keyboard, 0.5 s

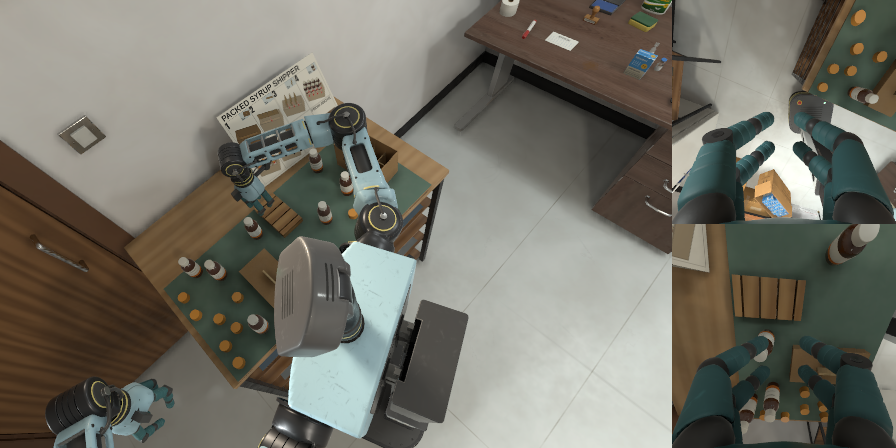R -349 946 584, 1 100 0, 77 -1 -64, 31, tips 19 -24 131, 19 24 131, -19 24 131, -19 -24 131. L -474 819 19, 0 100 0, 37 0 93, 20, tips 19 18 131, 19 -18 131, -19 -18 131, -19 18 131. Base. Camera 1148, -11 88 47, 99 12 0

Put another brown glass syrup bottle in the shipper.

R> a88 f4 s76 L> s1
